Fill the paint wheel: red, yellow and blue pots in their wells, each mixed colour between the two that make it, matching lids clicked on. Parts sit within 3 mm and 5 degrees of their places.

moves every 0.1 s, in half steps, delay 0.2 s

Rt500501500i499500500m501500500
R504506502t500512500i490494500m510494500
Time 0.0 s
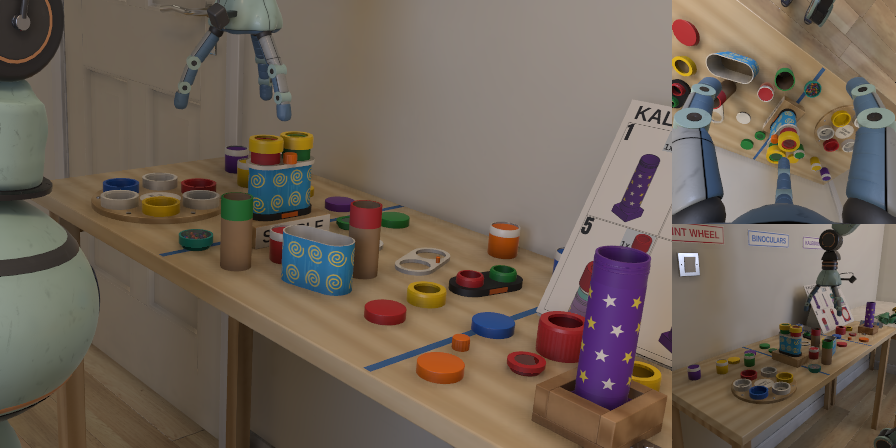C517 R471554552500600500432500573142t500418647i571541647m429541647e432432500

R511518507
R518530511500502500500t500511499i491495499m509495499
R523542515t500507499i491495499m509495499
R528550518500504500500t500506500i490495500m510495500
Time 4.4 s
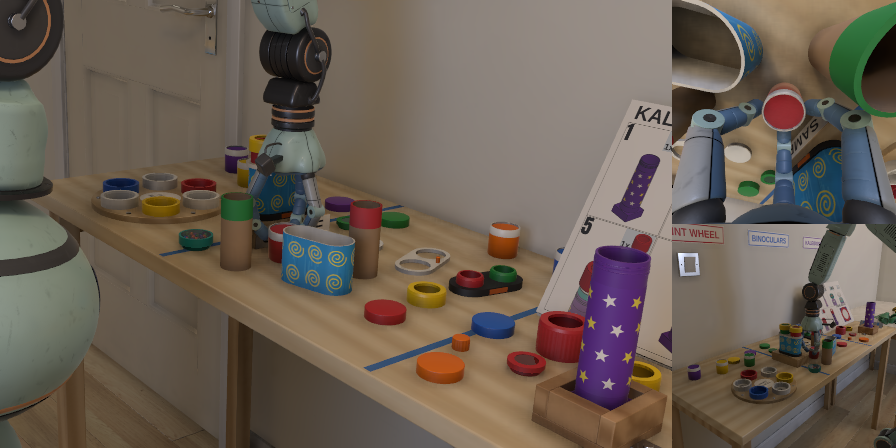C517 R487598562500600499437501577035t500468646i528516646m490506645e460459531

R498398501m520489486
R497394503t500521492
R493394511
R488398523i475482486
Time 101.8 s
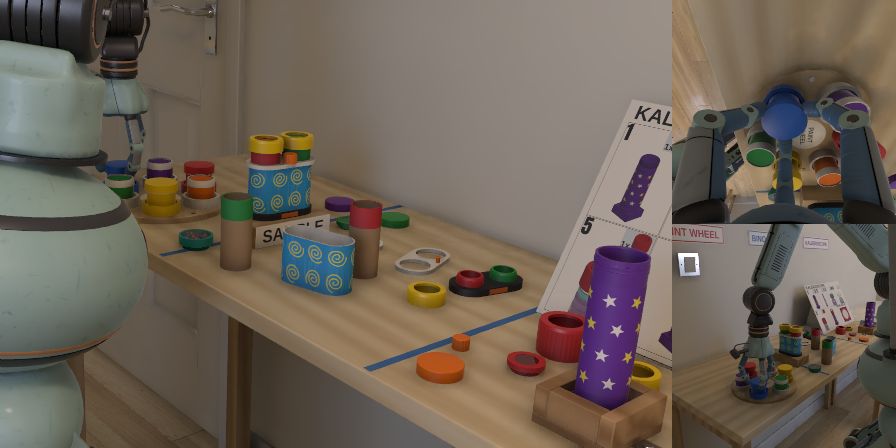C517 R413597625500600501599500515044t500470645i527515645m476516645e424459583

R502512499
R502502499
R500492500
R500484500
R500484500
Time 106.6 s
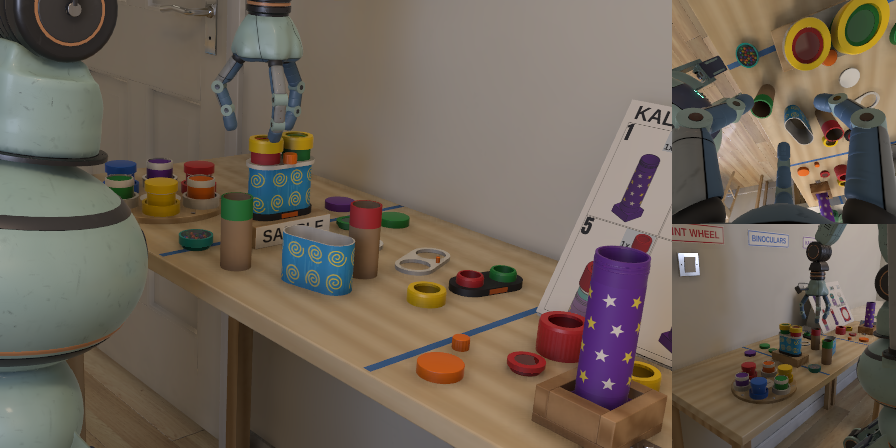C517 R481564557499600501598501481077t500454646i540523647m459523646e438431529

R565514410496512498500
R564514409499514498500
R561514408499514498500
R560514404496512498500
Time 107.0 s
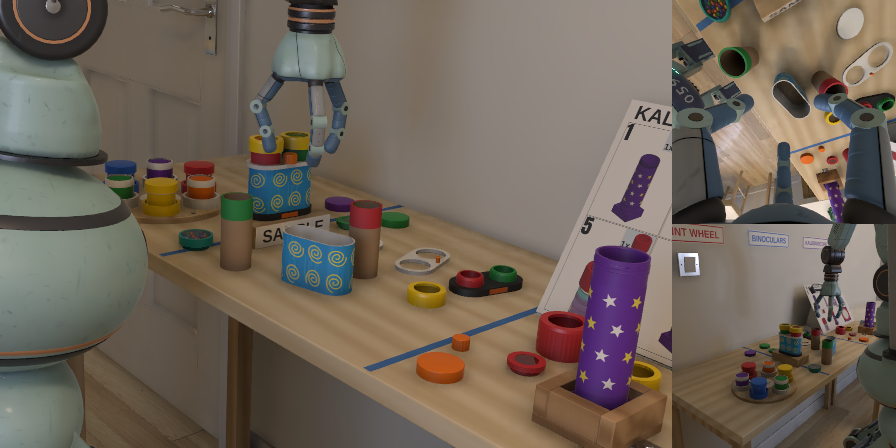C517 R495567538499600501596501472077t500454646i540523647m459523646e446433528

R560514404496512498500
R557514407499512498500
R557514407499512498500
R558514405497512500500
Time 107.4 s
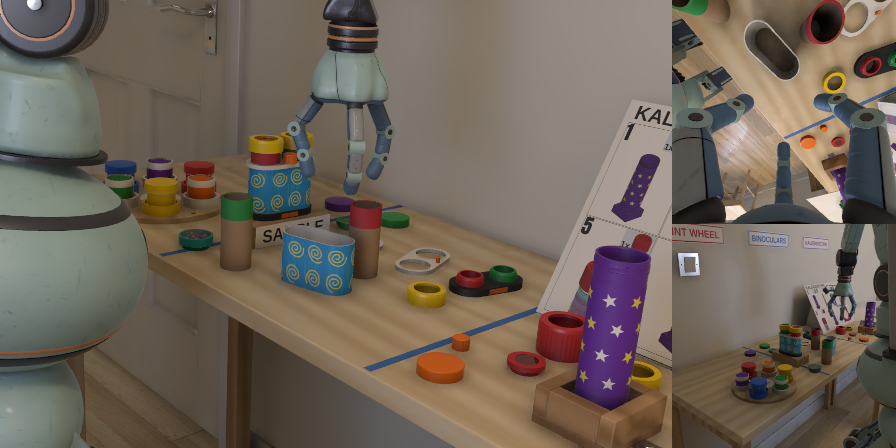C517 R507569517499600501593501463077t500454646i540523647m459523646e457436523

R558514405497510500500
R558518405499510498500
R557524407499510498500
R552536410497508500500
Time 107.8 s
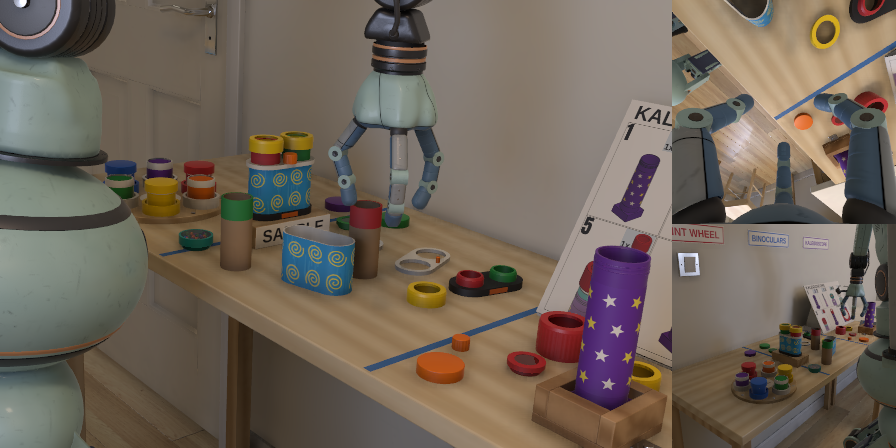C517 R520572497499600501589501455077t500454646i540523647m459523646e468442514

R549552419497508500500
R542570432
R531586450499504498500
R516586473
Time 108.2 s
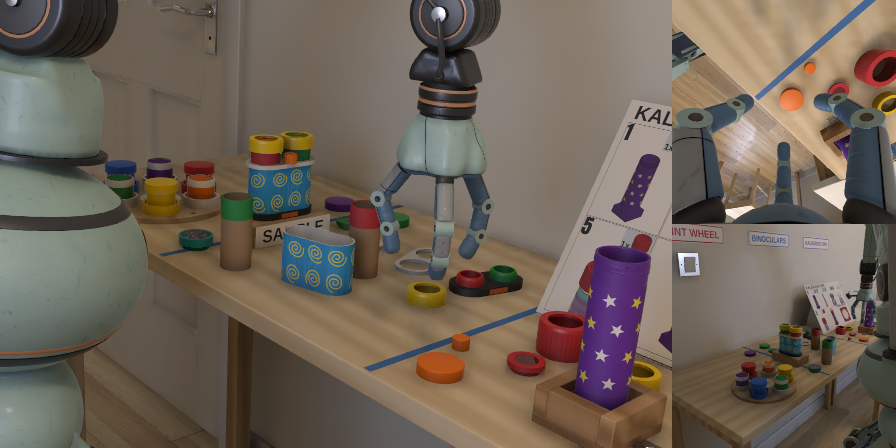C517 R530583479499600500587501450077t500454646i540523647m459523646e482452504

R506570492
R502546499
R500520500
R500504500499500498500
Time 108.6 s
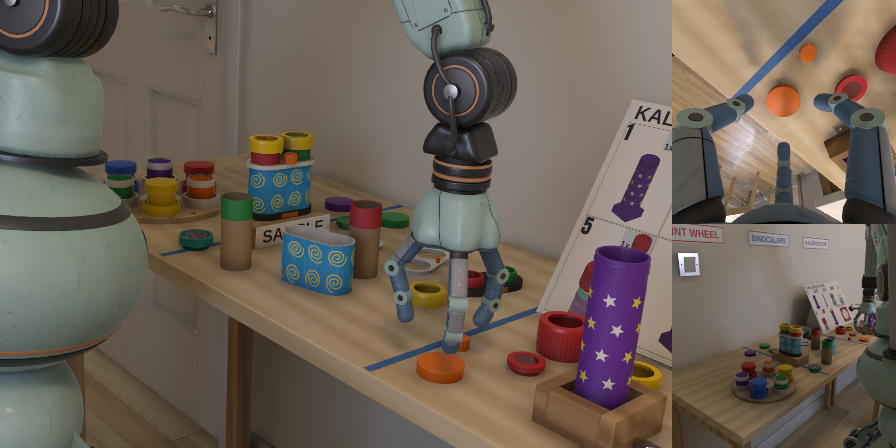C517 R532598475499600500586501449077t500454646i540523647m459523646e491463499

hold
hold
R498514501t500505500i495498499m504498500
R498526501502502499500
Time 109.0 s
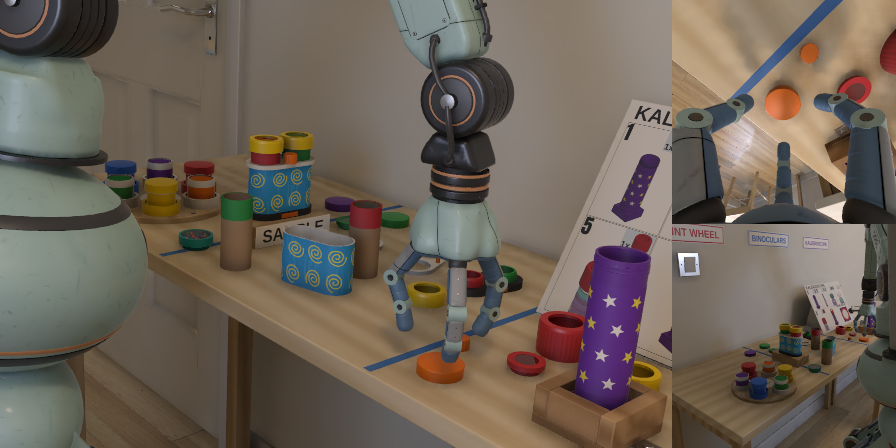C517 R533598475500600499586500449077t500454646i540523647m459523646e491463499

R498532501i495498500m504498500
R500532500t500504500i496498500m504498500
R498528501t500504500i496498500m504498500
R500520500t500504500i496497500m504498500
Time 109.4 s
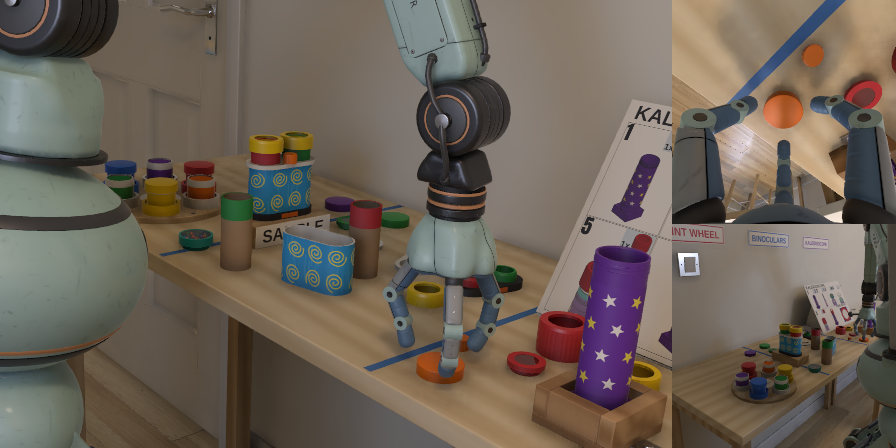C517 R532605476500600500586500448067t500459646i535521646m463521646e494467498

R500510500t500504500i496497500m504498500
Rt500504500i496498500m504498500
Rt500504500i496498500m504498500
Rt500504500i496498500m504498500
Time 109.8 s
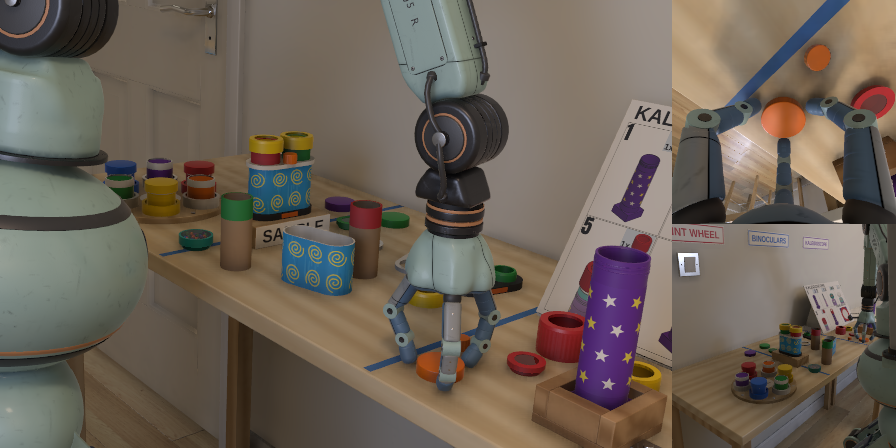C517 R532608476500600500586500449057t500464646i531518646m468519646e495469497

Rt500504500i496498500m504498500
Rt500504500i496498500m504498500
Rt500499500i501500500m501499500
Rt500512496i485491494m515491494
R500496500t500524490i470482484m530482484
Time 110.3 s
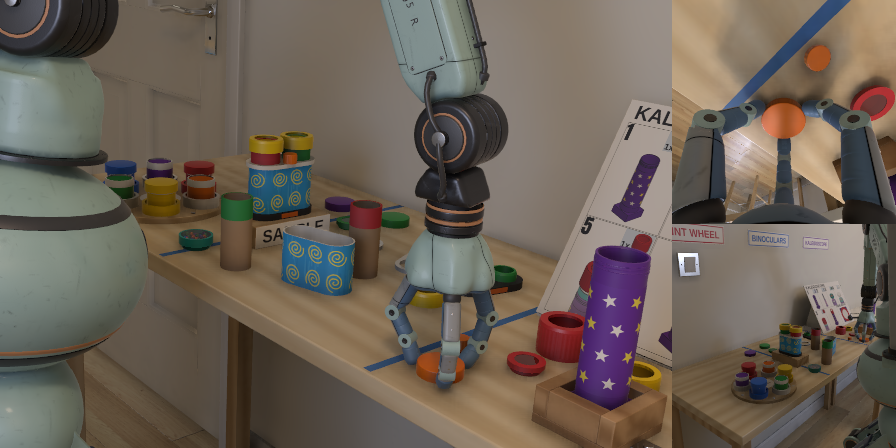C517 R532607476500600500586500449049t500467647i527516647m471517647e495469498

R500476500t500534483i461477473m539477474
R498452501
R495434507i463479474
R490422516
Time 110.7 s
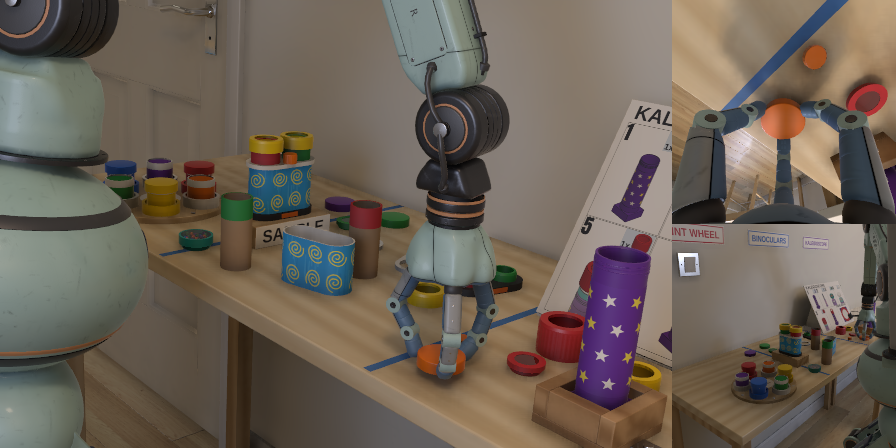C517 R532602476501600500586500448044t500470646i525514645m473516646e492465498

R477426538t500531484
R463436561
R453450577501498502500
R451462584
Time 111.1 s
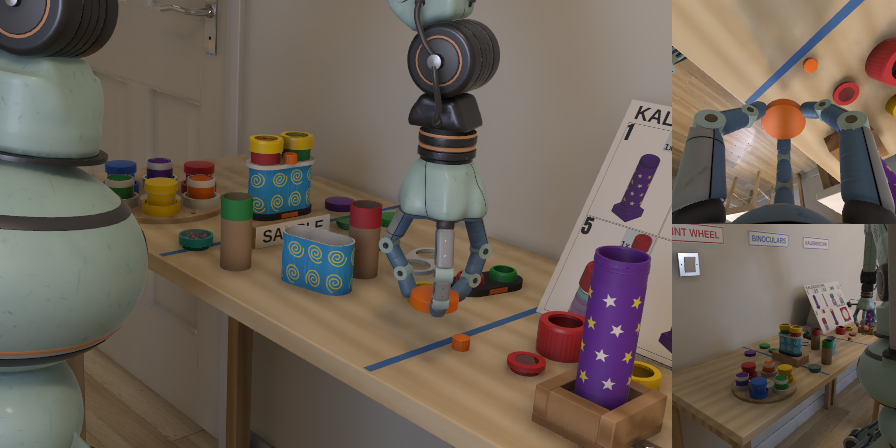C517 R527586484501600500586499449044t500470645i525515645m473516646e482452506

R449470585
R448474587501498502500
R448474590
R448476590501498502500
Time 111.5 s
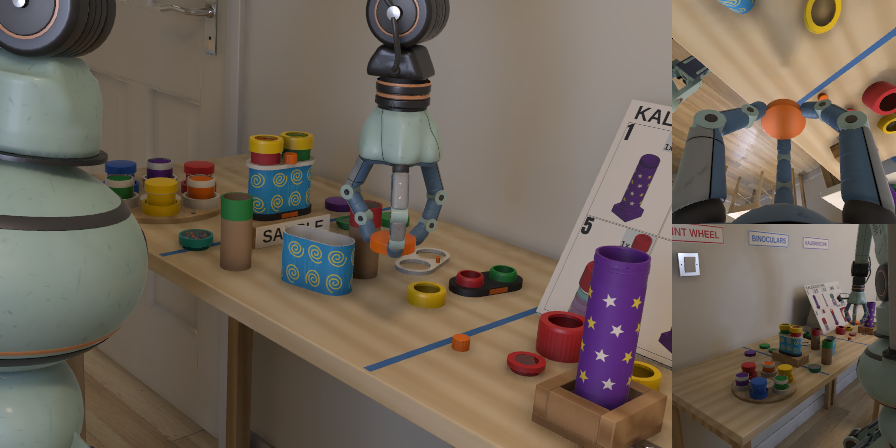C517 R516579503501600500586499450044t500470645i525515645m473516646e470443517

R448476587
R448476590501498502500
R449476588
R449476588501498502500
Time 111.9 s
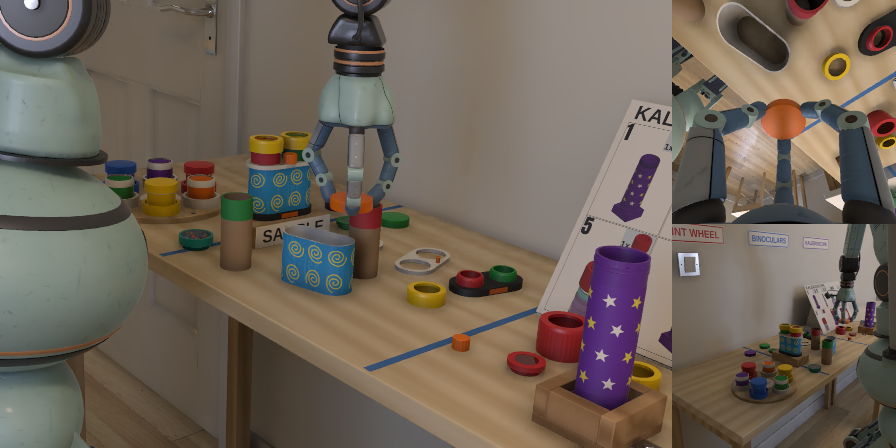C517 R504573522500600500587499451044t500470645i525515645m473516646e457437525

R448476590
R448476590
R448476590501498502500
R448476590
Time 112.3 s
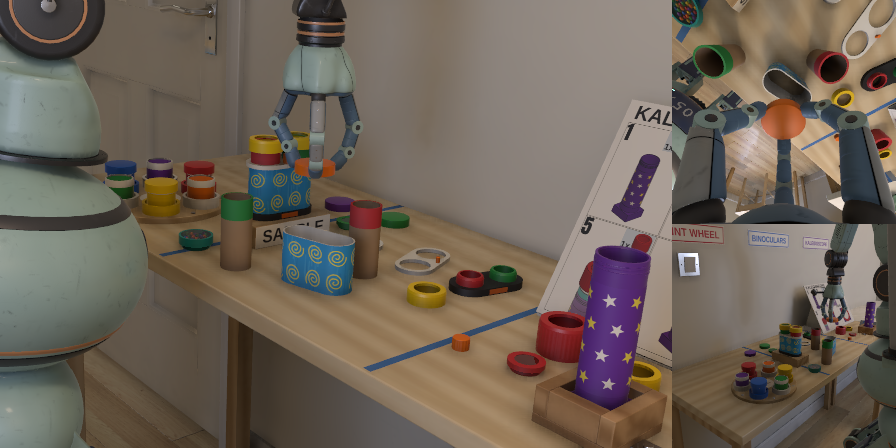C517 R492568542500600499588499452044t500470645i525515645m473516646e445433529

R448474590503498500500
R448474590503498500500
R448476590501498502500
R447476592
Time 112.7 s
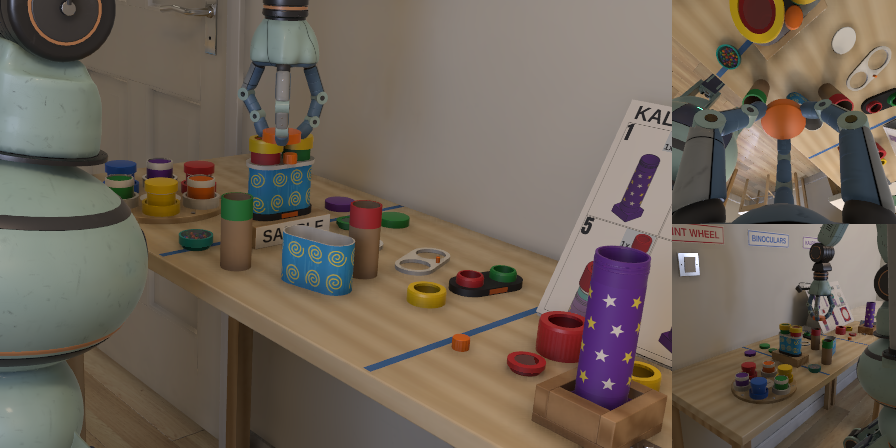C517 R480562561501600499588499453044t500470645i525515645m473516646e437431529

R447476592503498503500
R449476591
R447476592501498502500
R447478592
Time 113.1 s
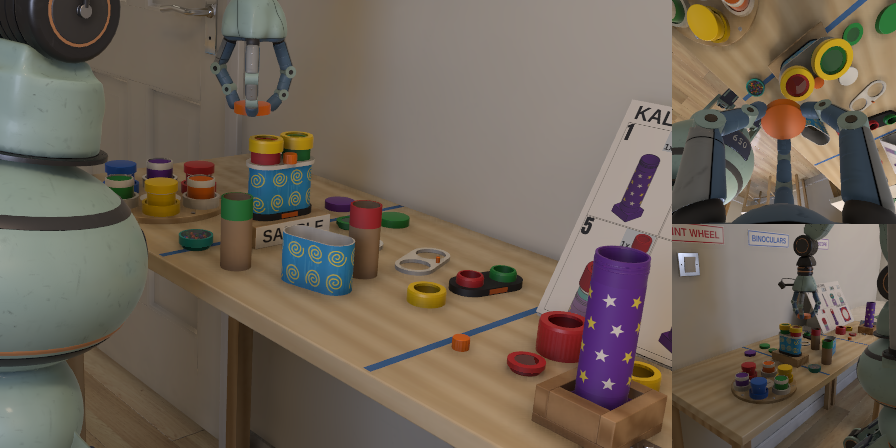C517 R469557580501600499589499454044t500470645i525515645m473516646e435431531

R447488592501498502500
R449504591
R451530584
R457556573
